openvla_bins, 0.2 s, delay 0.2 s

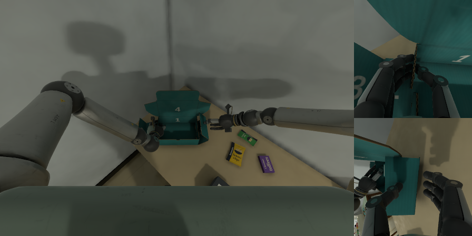R 191 34 783, -65 14 74, 75 21 62, 44, tips 0 -32 145, 23 30 147, 0 30 147, -23 31 147. L -118 43 841, 1 -33 94, 100 -2 -1, 0, tips 0 8 144, 23 -5 146, 0 -6 146, -23 -8 147. Base. Head 0 57. Camera 774, 0 -54 -84

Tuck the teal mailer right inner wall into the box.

109 125 133 133 142 137 90 128 127 129 128 128 128 128 128 128 128 128 128 128 128 128 128 128 128 0 128 128 128 128 128 128 128 128 128 128 128 128 128 128 128 128 128
